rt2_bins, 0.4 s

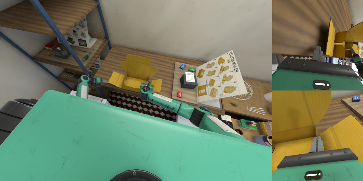R 609 31 54, 88 -1 -48, -1 -100 -1, 2. L 530 429 28, 53 -54 -65, 1 -77 64, 0. Base. Head 15 61. Camera 116 19 777, 46 12 -88, 26 -97 0

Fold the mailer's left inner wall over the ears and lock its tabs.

0 128 128 128 128 128 128 255 173 121 128 128 128 128 255 128 128 128 128 128
